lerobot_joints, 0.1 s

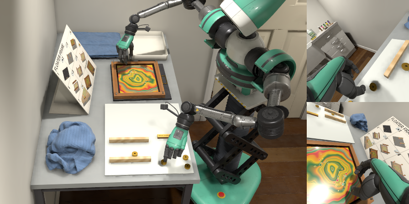R joints 71 102 -81 97 126 -49 -47, 401 -489 101, -8 10 -99, 89 46 -2, 34, tips 15 23 124, 24 72 125, 6 72 125, -10 40 66, -21 39 60. L joints 93 52 -102 112 41 -84 114, 538 214 84, 12 -6 -99, -73 -68 -5, 24, tips 15 -19 124, 15 -72 125, 6 -43 73, -10 -40 66, -21 -39 60. Torso joints 236. Base. Camera 1194 1163 1300, -40 -67 -63, -88 46 7
{"right_j1.pos": 70.9, "right_j2.pos": 102.2, "right_j3.pos": -81.1, "right_j4.pos": 97.1, "right_j5.pos": 126.1, "right_j6.pos": -48.6, "right_j7.pos": -47.2, "right_grip.pos": 35, "right_thumb_x.pos": 14.9, "right_thumb_y.pos": 22.7, "right_thumb_z.pos": 124.1, "right_index_x.pos": 23.8, "right_index_y.pos": 71.6, "right_index_z.pos": 125.4, "right_middle_x.pos": 5.9, "right_middle_y.pos": 71.7, "right_middle_z.pos": 125.3, "right_ring_x.pos": -9.8, "right_ring_y.pos": 40.1, "right_ring_z.pos": 65.7, "right_little_x.pos": -21.5, "right_little_y.pos": 39.4, "right_little_z.pos": 59.5, "left_j1.pos": 92.5, "left_j2.pos": 51.7, "left_j3.pos": -101.6, "left_j4.pos": 112.0, "left_j5.pos": 40.5, "left_j6.pos": -83.6, "left_j7.pos": 114.1, "left_grip.pos": 24, "left_thumb_x.pos": 15.3, "left_thumb_y.pos": -19.1, "left_thumb_z.pos": 124.2, "left_index_x.pos": 15.3, "left_index_y.pos": -71.9, "left_index_z.pos": 125.1, "left_middle_x.pos": 6.1, "left_middle_y.pos": -43.4, "left_middle_z.pos": 73.4, "left_ring_x.pos": -10.0, "left_ring_y.pos": -40.0, "left_ring_z.pos": 65.8, "left_little_x.pos": -21.3, "left_little_y.pos": -38.9, "left_little_z.pos": 59.8, "t1.pos": 236.3, "forward.pos": 0.0, "left.pos": 0.0, "turn_left.pos": 0.0}

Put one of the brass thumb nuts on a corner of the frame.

{"right_j1.pos": 69.3, "right_j2.pos": 103.3, "right_j3.pos": -79.3, "right_j4.pos": 101.3, "right_j5.pos": 120.8, "right_j6.pos": -42.4, "right_j7.pos": -33.4, "right_grip.pos": 35, "right_thumb_x.pos": 15.0, "right_thumb_y.pos": 22.7, "right_thumb_z.pos": 124.1, "right_index_x.pos": 23.9, "right_index_y.pos": 72.0, "right_index_z.pos": 124.9, "right_middle_x.pos": 5.9, "right_middle_y.pos": 71.6, "right_middle_z.pos": 125.4, "right_ring_x.pos": -9.8, "right_ring_y.pos": 40.2, "right_ring_z.pos": 65.4, "right_little_x.pos": -21.3, "right_little_y.pos": 39.2, "right_little_z.pos": 59.1, "left_j1.pos": 92.7, "left_j2.pos": 45.8, "left_j3.pos": -103.5, "left_j4.pos": 107.5, "left_j5.pos": 44.0, "left_j6.pos": -84.2, "left_j7.pos": 109.9, "left_grip.pos": 0, "left_thumb_x.pos": 15.7, "left_thumb_y.pos": -31.1, "left_thumb_z.pos": 122.1, "left_index_x.pos": 16.4, "left_index_y.pos": -60.6, "left_index_z.pos": 122.4, "left_middle_x.pos": 6.0, "left_middle_y.pos": -43.4, "left_middle_z.pos": 72.5, "left_ring_x.pos": -10.0, "left_ring_y.pos": -40.0, "left_ring_z.pos": 64.3, "left_little_x.pos": -20.8, "left_little_y.pos": -38.9, "left_little_z.pos": 58.4, "t1.pos": 235.7, "forward.pos": 0.0, "left.pos": 0.0, "turn_left.pos": 0.0}
